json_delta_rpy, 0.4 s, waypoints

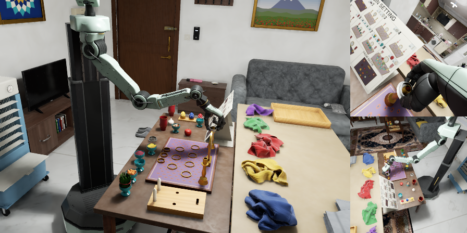R 550 573 940, 2 1 -100, 39 92 1, 41, tips 19 26 149, 31 85 150, 8 87 150, -14 51 68. Base. Camera 1737 -414 1642, -79 47 -39, 50 87 5

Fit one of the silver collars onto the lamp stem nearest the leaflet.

{"arm": {"position": {"x": 0.0, "y": 0.0, "z": -4.0}, "rotation": {"roll": 0.1, "pitch": 0.0, "yaw": 0.0}, "grip": 0.37, "thumb": {"thumb_x": 0.0, "thumb_y": -1.1, "thumb_z": 0.0}, "index": {"index_x": 0.0, "index_y": 1.0, "index_z": 0.0}, "middle": {"middle_x": 0.0, "middle_y": 1.0, "middle_z": 0.0}, "ring": {"ring_x": 0.0, "ring_y": 0.0, "ring_z": -0.1}}, "base": {"forward": -0.8, "left": 0.0, "turn_left": 0.0}}
